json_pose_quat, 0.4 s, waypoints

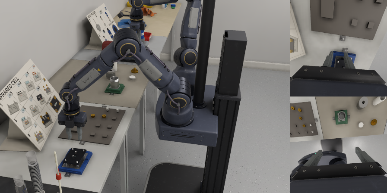R 329 -174 314, 0 0 -100, 0 -100 0, 110. L 482 369 65, 0 0 -100, -100 -6 0, 35. Base. Camera -25 1389 900, 17 -85 -50, -98 -20 1
{"right": {"position": [0.329, -0.174, 0.314], "rotation": [0.001, 1.000, 0.000, -0.001], "gripper": 0.110}, "left": {"position": [0.482, 0.369, 0.065], "rotation": [0.000, -0.727, 0.686, 0.000], "gripper": 0.035}, "base": [0.000, 0.000, 0.000]}

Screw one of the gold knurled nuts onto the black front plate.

{"right": {"rotation": [0.000, 1.000, 0.000, 0.000]}, "left": {"position": [0.540, 0.212, 0.058], "rotation": [0.001, -0.766, 0.643, 0.000], "gripper": 0.033}}
